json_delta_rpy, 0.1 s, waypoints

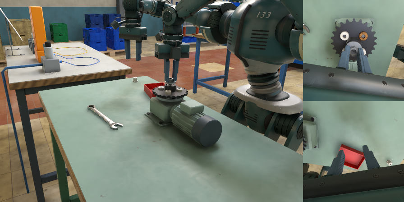R 439 -293 192, 0 0 -100, 42 -91 0, 44. L 399 -69 155, 1 -1 -100, -97 23 -1, 18. Base. Camera 885 651 405, -46 -81 -37, -87 49 1

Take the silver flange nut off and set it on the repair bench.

{"right": {"position": {"x": -0.1, "y": 0.3, "z": 0.5}, "rotation": {"roll": 0.0, "pitch": -0.1, "yaw": -0.3}}, "left": {"position": {"x": 0.0, "y": 0.0, "z": 4.0}, "rotation": {"roll": -0.2, "pitch": 0.0, "yaw": 0.2}, "grip": 0.00}, "base": {"forward": -0.6, "left": -0.3, "turn_left": 0.0}}
